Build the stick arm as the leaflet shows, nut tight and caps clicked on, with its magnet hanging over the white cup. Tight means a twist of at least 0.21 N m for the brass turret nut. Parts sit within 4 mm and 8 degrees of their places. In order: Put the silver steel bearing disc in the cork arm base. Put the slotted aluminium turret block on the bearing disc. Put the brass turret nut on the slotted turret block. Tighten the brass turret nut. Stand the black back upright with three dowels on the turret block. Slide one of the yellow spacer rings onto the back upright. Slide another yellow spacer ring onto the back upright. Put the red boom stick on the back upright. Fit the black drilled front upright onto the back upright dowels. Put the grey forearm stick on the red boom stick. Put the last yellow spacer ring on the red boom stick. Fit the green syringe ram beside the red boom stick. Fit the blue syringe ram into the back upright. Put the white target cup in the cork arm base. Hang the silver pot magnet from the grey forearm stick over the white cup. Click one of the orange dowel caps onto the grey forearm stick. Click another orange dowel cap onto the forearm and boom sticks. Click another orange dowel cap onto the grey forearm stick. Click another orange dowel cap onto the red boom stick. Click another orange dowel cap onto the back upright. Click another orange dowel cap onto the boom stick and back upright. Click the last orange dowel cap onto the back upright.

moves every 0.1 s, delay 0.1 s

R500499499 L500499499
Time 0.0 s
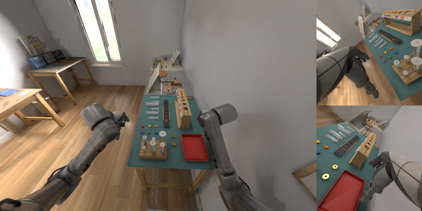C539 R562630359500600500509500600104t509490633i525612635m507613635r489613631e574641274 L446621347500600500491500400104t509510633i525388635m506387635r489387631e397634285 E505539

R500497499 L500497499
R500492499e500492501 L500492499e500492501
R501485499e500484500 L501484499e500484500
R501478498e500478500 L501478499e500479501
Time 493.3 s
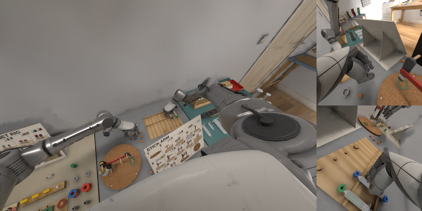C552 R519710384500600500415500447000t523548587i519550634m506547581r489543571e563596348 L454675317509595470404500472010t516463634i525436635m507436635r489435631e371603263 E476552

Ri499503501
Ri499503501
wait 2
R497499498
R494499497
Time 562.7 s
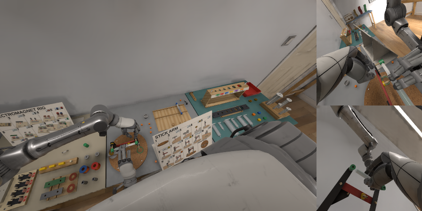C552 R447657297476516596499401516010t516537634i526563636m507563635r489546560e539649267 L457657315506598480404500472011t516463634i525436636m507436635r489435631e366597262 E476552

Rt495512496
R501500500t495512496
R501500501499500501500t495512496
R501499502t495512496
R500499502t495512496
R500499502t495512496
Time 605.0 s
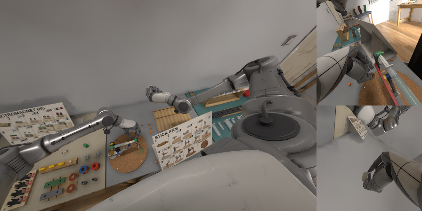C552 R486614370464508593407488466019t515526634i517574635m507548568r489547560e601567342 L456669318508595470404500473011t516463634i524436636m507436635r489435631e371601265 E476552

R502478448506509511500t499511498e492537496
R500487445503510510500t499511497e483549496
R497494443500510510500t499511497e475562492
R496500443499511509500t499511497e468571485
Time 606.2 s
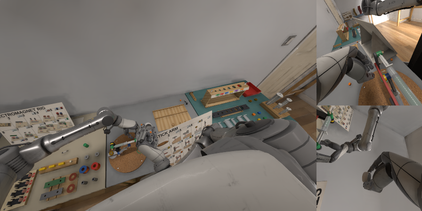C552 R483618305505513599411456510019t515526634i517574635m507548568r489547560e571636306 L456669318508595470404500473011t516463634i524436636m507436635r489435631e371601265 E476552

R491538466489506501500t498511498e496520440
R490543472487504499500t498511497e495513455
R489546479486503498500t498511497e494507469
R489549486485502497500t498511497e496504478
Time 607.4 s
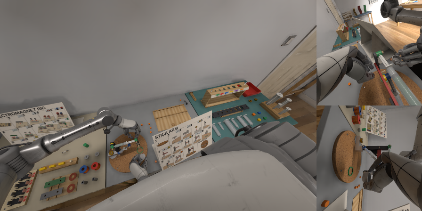C552 R470682290521564574408487538019t515526634i516573635m507548568r489547560e564648271 L456669318508595470404500473011t516463634i524436636m507436635r489435631e371601266 E476552

R487542518488499496500t498512498
R486529529491500498500t498512498e487499518
R488516533495501500500t498512497e489498522
R491507529t498512497
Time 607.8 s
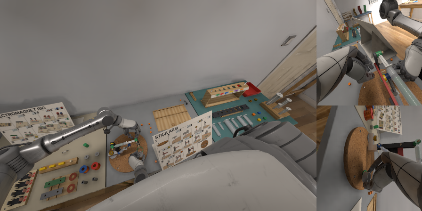C552 R464698299526573563408498539018t515526634i517573635m507548568r489547560e559648275 L456669318508595470404500473011t516463634i524436636m507436635r489435631e371601266 E476552

R495502519t498512497
R498499508t498511497
Rt497511497
Rt497511497
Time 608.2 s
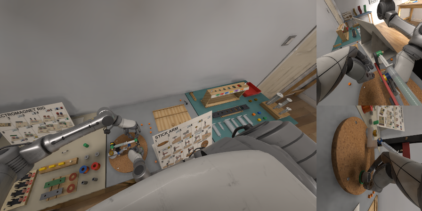C552 R462700306526574562408498540018t515526634i517573635m507548568r489547560e557648280 L457669318508595470404500473011t516463634i524436636m507436635r489435631e371601266 E476552

Rt497512497
Rt497512497
Rt497512497
Rt497512497
Rt497511497
Rt497511497
R501500500t497511497
R502500500t497512498
R502500500t497512498
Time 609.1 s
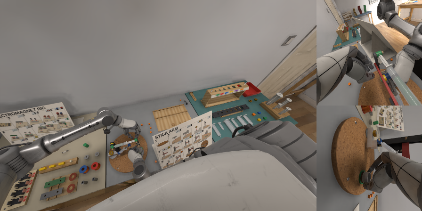C552 R462700306525574563408498540018t515526634i517573635m507548568r489547560e557648280 L456669318508595470404500473011t516463634i524436636m507436635r489435631e371601266 E476552

Rt497512498
Rt497512497
Rt497512497
Rt497512497
R500501500502499501500t497512497
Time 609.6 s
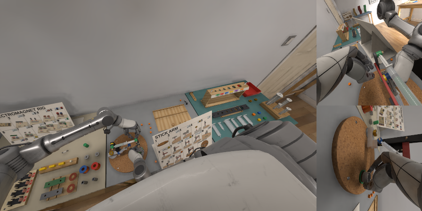C552 R462700306525574563408498540018t515526634i517573635m507548568r489547560e557648280 L456669318508595470404500473011t516463634i524436636m507436635r489435631e371601266 E476552

R500502500503499501500t497511497
R501503499502500501500t497511497
R501503499t497512497
R501503499t497512497
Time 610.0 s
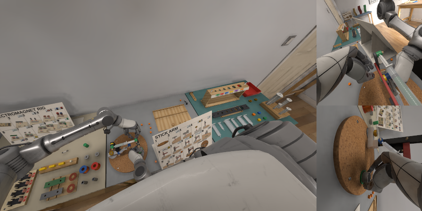C552 R462701306524572565408496539018t515526634i517573635m507548568r489547560e557648280 L456669318508595470404500473011t516463634i524436636m507436635r489435631e371601266 E476552

R500503500t497512498
Rt497512498
Rt498509498i501491498
Rt499503499i500497499
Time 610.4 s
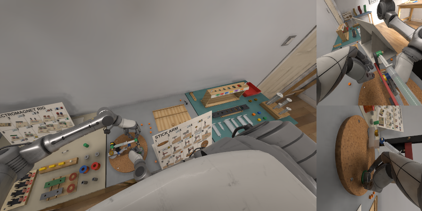C552 R462702306524572565408496539019t515526634i517573635m507548568r489547560e557648280 L456669318508595470404500473011t516463634i524436636m507436635r489435631e371601266 E476552

Rt500500499i500501500
Rt500499500
Ri500501500
Rt500499500i500501500
Rt499498500i500503500
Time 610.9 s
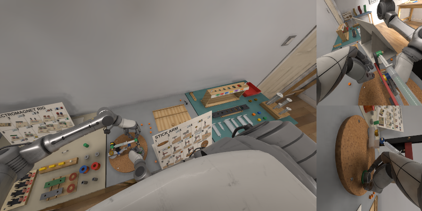C552 R462702306524572565408496539022t514524634i517575635m507548568r489547560e557648280 L456669318508595470404500473011t516463634i524436636m507436635r489435631e371601266 E476552

Rt499494500i500508500m500499504r500499503
Rt499493500i500509500m500499507r500499506
Rt499495500m500498508r500499506
Rm500500507r500499506
Rm500500505r500498505
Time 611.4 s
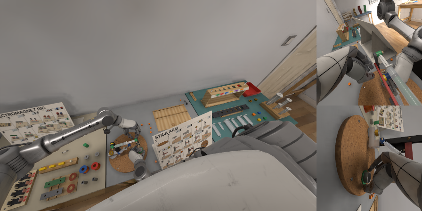C552 R462702306524572565408496539032t513518634i517584636m507547574r489546565e557648280 L456669318508595470404500473011t516463634i524436636m507436635r489435631e371601266 E476552

R501499498i499500500r500498504
R499498494m500500502
R497496489
R495493483
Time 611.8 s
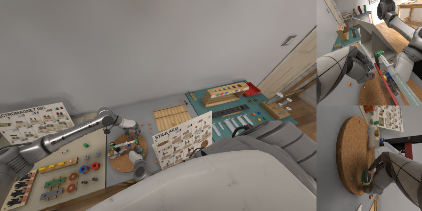C552 R462702305524572565408496539033t513517634i516585635m507547579r489543571e557648279 L456669318508595470404500473011t516463634i524436636m507436635r489435631e371601266 E476552

R492491477
R490489472
R491490473e488502487
R495493483
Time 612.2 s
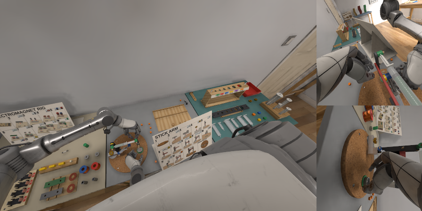C552 R459699296524572565408496539033t513517634i516585635m507547580r489543571e553649273 L456669318508595470404500473011t516463634i524436636m507436635r489435631e371601266 E476552

hold
hold
hold
hold
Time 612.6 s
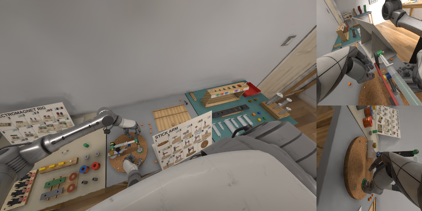C552 R457697292524572565408496539033t513517634i516585635m507547580r489543571e552649272 L456670318508595470404500473011t516463634i524436636m507436635r489435631e371601266 E476552

hold
Rt499497501i501504501m500500505
Rt498489502i504512502m499502522
Rt497480500i505522500m499524544
Rt497478498i507519499m500558548
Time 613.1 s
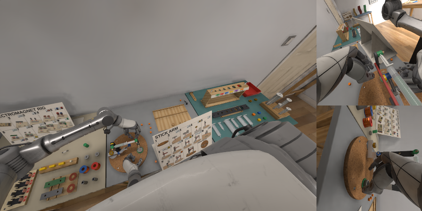C552 R457697292524572565408496539044t512510636i518593637m506546594r489543571e552649272 L456670318508595470404500473011t516463634i524436636m507436635r489435631e371601266 E476552

Rt498484497i506513498m501561531
Ri505507498m501538511
Rm501517500
hold
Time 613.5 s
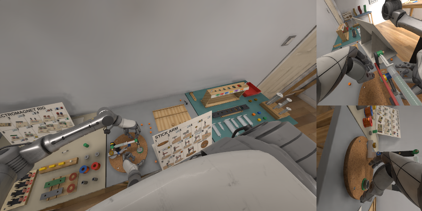C552 R457697292524572565408496539103t509491633i526611635m506608636r489543571e552649272 L456670318508595470404500473011t516463634i524436636m507436635r489435631e371601266 E476552

Ri500501500
hold
hold
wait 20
R499488488502501504500
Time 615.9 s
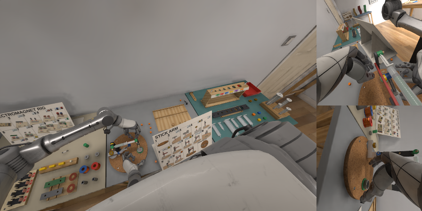C552 R457697292524572565408496539104t509490633i526612635m507612635r489543571e552649272 L456670318508595470404500473011t516463634i524436636m507436635r489435631e371601266 E476552

R499475479503501507500t501506501i500496501m500498500
R504463480505499511500t501509501i500492501m500494500
R511455488507496515500t502511501i500489500m500491500e522498509
R515452494508494516500t502511501i500489500m500489501e527496519
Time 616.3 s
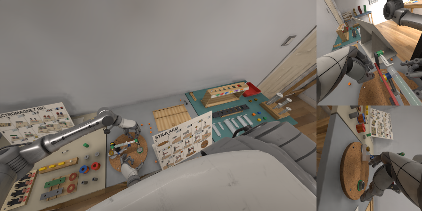C552 R457688286517572568409485539098t510495633i526608636m507610635r489543571e554649269 L457669318508595470404500473011t516463634i524436636m507436635r489435631e371601266 E476552

R517452498509493515500t502511500i500490499m500489500e527494522
R517452500510492515500t502511500i500490500m500489500e526492524
R517453500510492515500t502511500i500490500m500489500e525491527
R517454501510492514500t502511500i500489500m500489500e523489530
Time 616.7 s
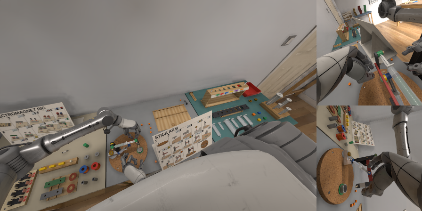C552 R462667285494564576412460526070t512509634i526594635m507596635r489543571e566647277 L456670318508595470404500473011t516463634i524436636m507436635r489435631e371601266 E476552

R518453503510491514500t502510500i500489500m500489500e523487532
R520453507509492515500t501509500i500489500m500489500e524483535
R522454512508493515500t501508500i500496500m500489500e524480537
R524456518507494515500t500502500i500496500m500495500e525476539
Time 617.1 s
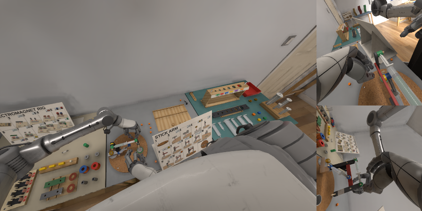C552 R469646286471550582420440509044t514521634i526580635m507582635r489543571e576641290 L456669318508595470404500473011t516463634i524436636m507436635r489435631e371601266 E476552

R526459524505496514500t500502500i500496500m500496500e527473538
R528463530502499513500i500498500e528469535
R528468534499501512500t500506499i500497500m500496499r500500498e528466531
R528473538498503511500t500501500i500499500m500499500r500500501e529464528
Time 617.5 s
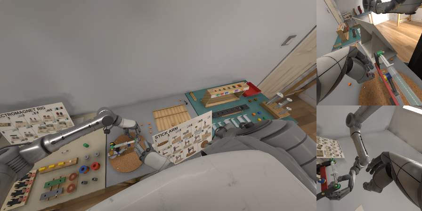C552 R479628296457539582434425501034t514525634i526576635m507575635r489543571e588630305 L456669318508595470404500473011t516463634i524436636m507436635r489435631e371601266 E476552

R529478541496505510500t500502500m500499500r500500501e529463524
R528482543494507509500t500498500m500501500e528464520
R527486544492507508500t500499500m500501500e527462516
R527488546491508507500e526461513
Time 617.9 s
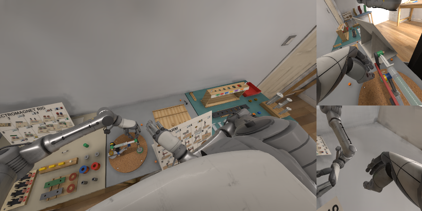C552 R491619313456538582446417510031t515527634i526575635m507574635r489543571e600614315 L456669318508595470404500473011t516463634i524436636m507436635r489435631e371601265 E476552

R527491546491509507500e524462511
R527494547490509506500e522461508
R526495548489510505500e521461507
R526497548488510505500e518462505
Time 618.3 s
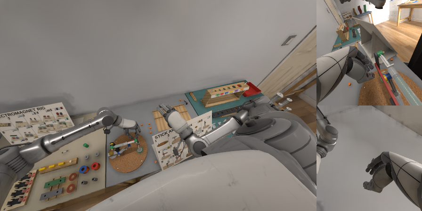C552 R502616333461546580457414528032t515526634i526575635m507575635r489543571e611597320 L456669318508595470404500473011t516463634i524436636m507436635r489435631e371601265 E476552

R526499547488510505500e516463503
R525500548487511505500e513464504
R525501548487511504500
R526502548487511504500
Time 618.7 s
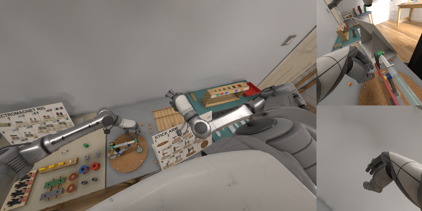C552 R514616354468558575468419549032t515526634i526575635m507575635r489543571e619580321 L456669318508595470404500473011t516463634i524436636m507436635r489435631e371601265 E476552

R526503547486511504500
R526505547486511504500e505472501
R526507547486512504500e502476503
R526508546486513504500e500481504
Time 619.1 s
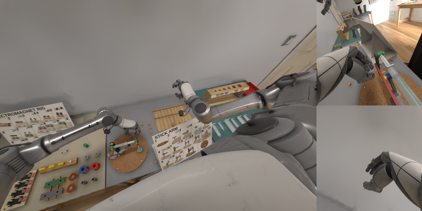C552 R525619375474571566482430569032t515526634i526575635m507575635r489543571e623567321 L456669318508595470404500473011t516463634i524436636m507436635r489435631e371601265 E476552

R526510544486513504500e499486504
R526513542487513504500e497492505
R526515540487513504500e496495506
R525518537487514503500e493500509
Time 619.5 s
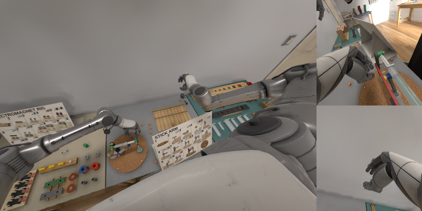C552 R537624394480582554500445583032t515526634i526575635m507575635r489543571e623560322 L456669318508595470404500473011t516463634i524436636m507436635r489435631e371601265 E476552

R524520534487514502500
R523524530487514502500
R522528526487515501500
R521532522488516500500
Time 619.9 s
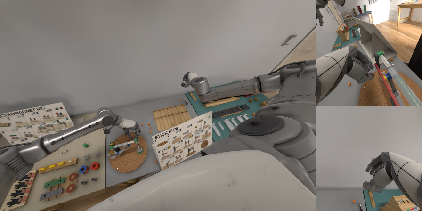C552 R549636409486591539523465591032t515526634i526575635m507575635r489543571e618562327 L456669318508595470404500473011t516463634i524436636m507436635r489435631e370601265 E476552

R520536517489516499500e482518516
R518541511489516499500
R516544507489516498500
R515547503490516497500
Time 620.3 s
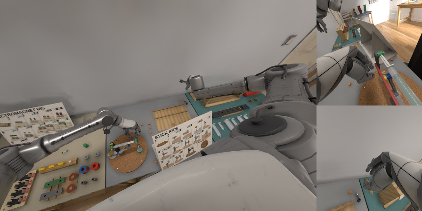C552 R557653416493597525543481588032t515526634i526575635m507575635r489543571e612570332 L456669318508595470404500473011t516463634i524436636m507436635r489435631e370601265 E476552

R514548502490516497500e474529514
R514549502490517498500e471528514
R514549502490517498500
R513551502491517499500
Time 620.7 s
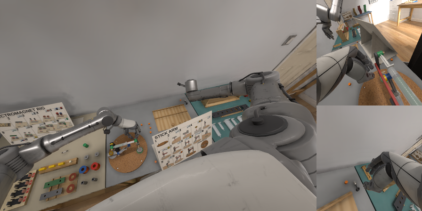C552 R563672417499599512560491579032t515526634i526575635m507575635r489543571e604579336 L456669318508595470404500473011t516463634i524436636m507436635r489435631e370601265 E476552

R511551501492516500500
R507543500495511500500
R503534499499506500500
R501519498
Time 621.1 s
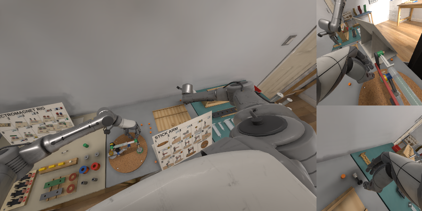C552 R568695417500600500576500564032t515526634i526575635m507575635r489543571e590596338 L456669317508595470404500473011t516463634i524436636m507436635r489435631e371601265 E476552

hold
R500499498500500500500
hold
hold
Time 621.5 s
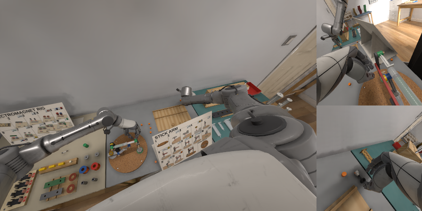C552 R568698417500600500577500564032t515526634i526575635m507575635r489543571e589597338 L456669317508595470404500473011t516463634i524436636m507436635r489435631e371601265 E476552

hold
hold
R499498499e496498503
R498498499
hold
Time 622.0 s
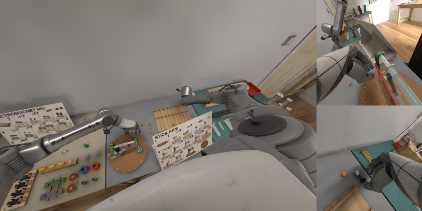C552 R568698417500600500577500564032t515526634i526575635m507575635r489543571e589597338 L456669317508595470404500473011t516463634i524436636m507436635r489435631e371601265 E476552

R499498498
hold
hold
R499505498500506500500
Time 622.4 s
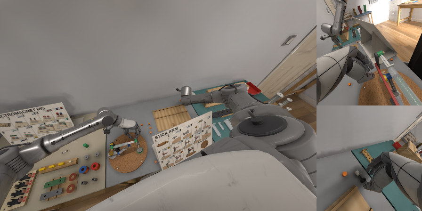C552 R568698417500600500577500564032t515526634i526575635m507575635r489543571e589596338 L456669317508595470404500473011t516463634i524436636m507436635r489435631e371601265 E476552

R499512497500510500500
R497514497500509500500
R498511498500506500500
R499508498
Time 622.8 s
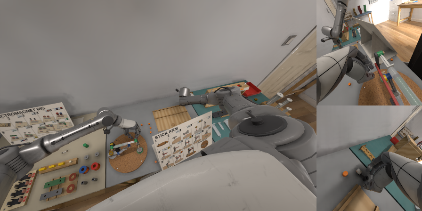C552 R567703417499600500584501554032t515526634i526575635m507575635r489543571e584601338 L456669317508595470404500473011t516463634i524436636m507436635r489435631e371601265 E476552

R500506498501501499500
R500503498
hold
R499499498500500500500
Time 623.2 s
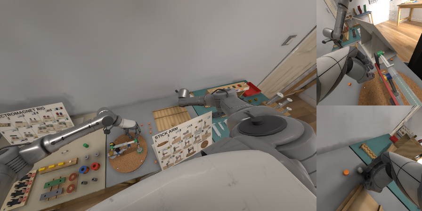C552 R568706417500600500585500553032t515527634i526575635m507575635r489543571e581603338 L456669317508595470404500473011t516463634i524436636m507436635r489435631e371601265 E476552

Rt500501500i500499500m500499500
Rt501504500i500496500m500495500
R500498499i500496500
R500498499i500496500m500495500
Rt500503500i500496500m500495500
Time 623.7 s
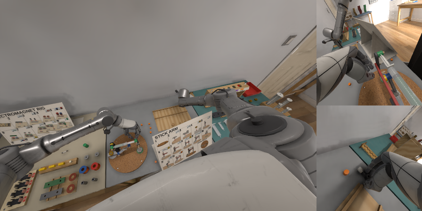C552 R568706417500600500585500553024t515530634i526571635m507570635r489543571e581604338 L456669317508595470404500473011t516463634i524436636m507436635r489435631e371601265 E476552

Ri500496500m500495500
Rt500503500i500495500m500495500
Rt500503500i500495500m500495500
Rt500503500i500495500m500495500
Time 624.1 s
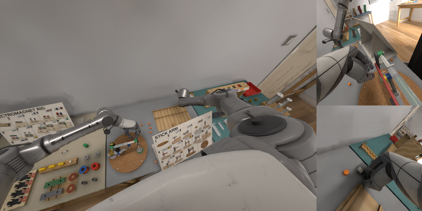C552 R568706417500600500585500553016t516533634i526566635m507565635r489543571e581604338 L456669317508595470404500473011t516463634i524436636m507436635r489435631e371601265 E476552

Rt500503500i500495500m500495500
Rt500503501i500495500m500495500
Rt499500500i500499500m500499500
Rt500506498i499498499m500498498r500500499
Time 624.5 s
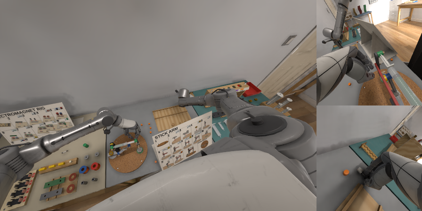C552 R568706417500600500585500553010t516534635i526561636m507560636r489543571e581603338 L456669317508595470404500473011t516463634i524436636m507436635r489435631e371601265 E476552

Rt501513496i498495498m499496497r500500497
Rt502516494i498493497m499493496
Rt501514495r500500497
Rt501514496i499491497m500493497r500500497
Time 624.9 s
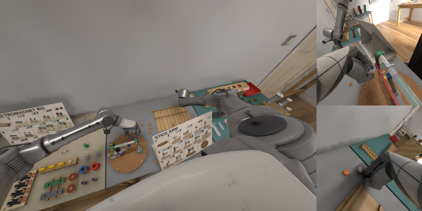C552 R567706417500600500585500553008t516537633i525562635m506560635r489543569e581604338 L456669317508595470404500473011t516463634i524436636m507436635r489435631e371601265 E476552

R500494499t500511497i499492497m500494498r500500497
R500489499t500511497r500500497
R499482499t501512497r500501497
R500478498t501513496r500501497
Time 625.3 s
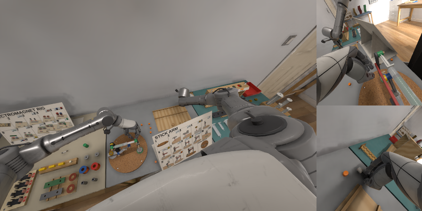C552 R568703417500600500585500553008t516536634i526561635m507559635r489543565e582602338 L456669317508595470404500473011t516463634i524436636m507436635r489435631e371601265 E476552

R500484498t501514496r500501497
Rt501515495
R499498499t501515495r500501498
Rt501515495m500494497
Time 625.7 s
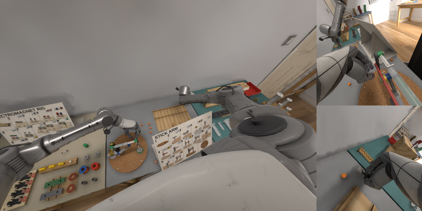C552 R568698417500600500585500553008t516536634i526561635m507559635r489545562e586599339 L456669318508595470404500473011t516463634i524436636m507436635r489435631e371601265 E476552

Rt501514495i498492497r500501499
Rt500514495r499501499
Rt500514495
Rt500514496
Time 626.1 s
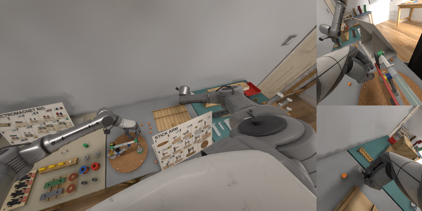C552 R567698417500600500585500553008t516536634i526561635m507559635r489546560e586599338 L456669317508595470404500473011t516463634i524436636m507436635r489435631e371601265 E476552

R500496499t500514496 L499501499
R500484499500496497500t500514496e504489504 L499508502
R501470500500492494500t500515495e510480506 L498517505
R503462501501488492500t500515495e515476505 L498526503
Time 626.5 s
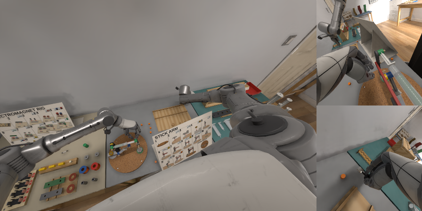C552 R568694417503600500583497556008t516536634i526561635m507559635r488546560e587597339 L456672318508595470404500473011t516463634i524436636m507436635r489435631e371602265 E476552

R505460501501485491500t500515495e518475502 L500532500
R507459501502484490500t500514495e519475500 L500530496
R508459502503484490500t500514495e518475499 L501523494
R509459502503484491500t500514495e519473498 L501513492
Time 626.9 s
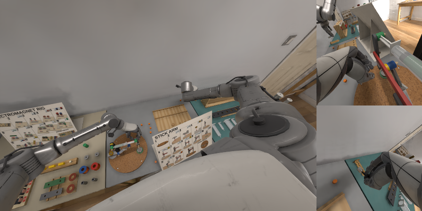C552 R571677418516599505568485572007t516537634i526561635m507559635r488546560e595586339 L456685318508595469404500473011t516463634i524436636m507436635r489435631e376608265 E476552

R509459502503484491500t500514495e519473496 L502505490
R509458502504484491500t500514495e519475494
R509458501505484491500t500514496e519475492 L500499496
R510459502505484491500t500514496e518473492 L500499498
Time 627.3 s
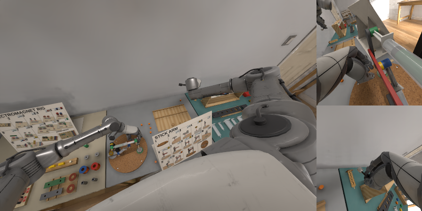C552 R575660420527595516546473585007t516537633i526561635m507559635r488546560e604574338 L457687316508595470404500473011t516463634i524436636m507436635r489435631e376610263 E476552

R511459502505484491500t500514496e518474490
R510460501505484491500t500514495e518474488
R508460500506484492500t500514495e518475486
R506462497507485492500t500514495e516476486
